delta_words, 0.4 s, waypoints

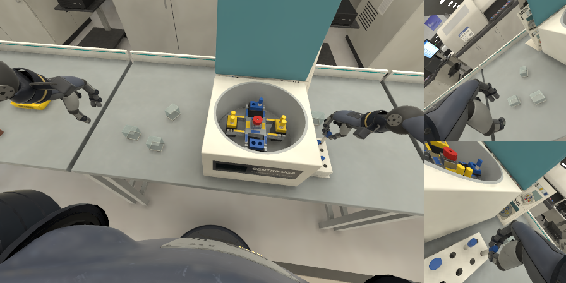R 438 560 379, 0 100 0, -39 0 92, 8, tips 15 34 124, 24 56 125, 6 59 125, -10 40 62, -21 39 55. L -342 387 341, 0 100 0, -6 0 -100, 44, tips 15 -17 124, 24 -76 126, 7 -76 125, -10 -40 66, -21 -39 59. Base. Camera 666, 0 85 53, 100 0 0

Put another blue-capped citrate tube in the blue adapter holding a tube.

R left 1 up 54 tipaway 0 close 8t501508498i499496499m499494497r500500497l500500498 L right 0 close 1t500500500i500500500m500501500r500500500l501500500
